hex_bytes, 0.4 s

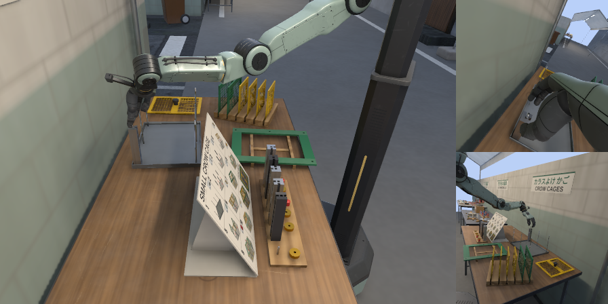R -320 528 1010, -29 96 -2, -12 -2 99, 56, tips 19 19 148, 30 94 150, 8 94 150, -13 49 80. Base. Camera 737, 1 55 84, 100 -3 0

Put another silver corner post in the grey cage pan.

889807643800800800830800800800800800800800800800800800800800800800
